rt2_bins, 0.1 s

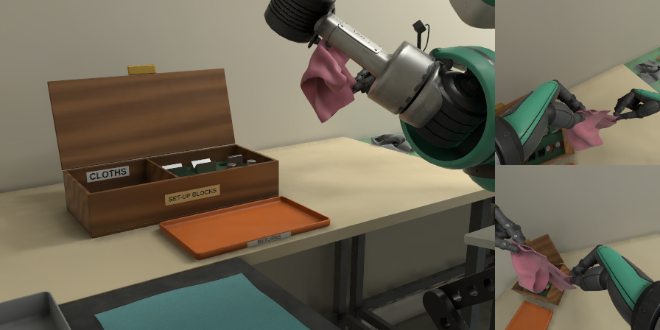R 545 -23 241, 0 92 -38, 100 0 0, 0, tips 15 40 125, 23 49 125, 6 49 125, -10 43 56, -22 42 51. L 556 69 357, 0 -27 -96, -100 0 0, 0, tips 14 -35 126, 23 -49 125, 5 -51 127, -10 -43 56, -22 -41 51. Base. Camera -514 946 434, 82 -50 -27, -52 -85 -1

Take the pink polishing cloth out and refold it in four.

0 128 124 133 119 128 129 255 128 128 128 128 128 128 128 128 128 128 128 128 128 128 128 128 131 126 120 127 128 255 128 128 128 128 128 128 128 128 128 128 128 128 128 128 128 128 128 128
